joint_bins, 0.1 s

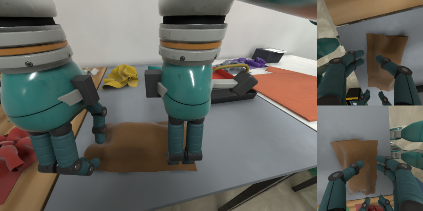R joints 68 41 -65 125 -108 97 103, 308 -74 68, -1 0 -100, -99 16 1, 28, tips 0 -23 145, 12 22 147, -12 22 147. L joints 90 45 -89 122 -99 75 82, 325 70 67, -1 0 -100, 97 -26 -1, 27, tips 0 23 145, 12 -21 147, -12 -22 146. Torso joints 480. Base. Head -12 38. Camera 193 -18 248, 77 -17 -61, -21 -98 0

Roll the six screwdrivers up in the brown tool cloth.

128 130 127 130 128 125 115 57 128 128 128 128 128 128 128 128 128 128 128 127 128 128 127 114 56 128 128 128 128 128 128 128 128 128 128 128 128 128 128 128
